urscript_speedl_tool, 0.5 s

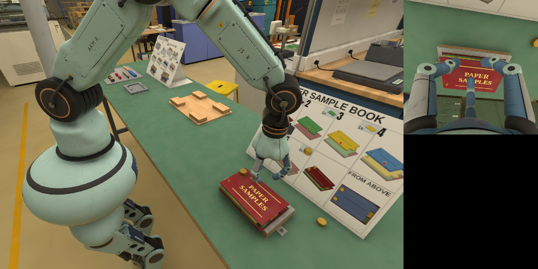R 175 438 415, 0 100 1, 20 1 -98, 44, tips 0 -30 146, 26 15 146, -26 15 147. Base. Camera 527, -1 58 82, 100 2 0

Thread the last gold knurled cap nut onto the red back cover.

speedl(in_tool([0.053, 0.066, 0.013, 0.02, 0.00, -1.78]), a=5)
rq_move(176)
set_thumb([0.000, 0.000, 0.000])
set_index([0.000, 0.000, 0.000])
set_middle([0.000, 0.000, 0.000])
set_base([0.000, 0.000, 0.000])
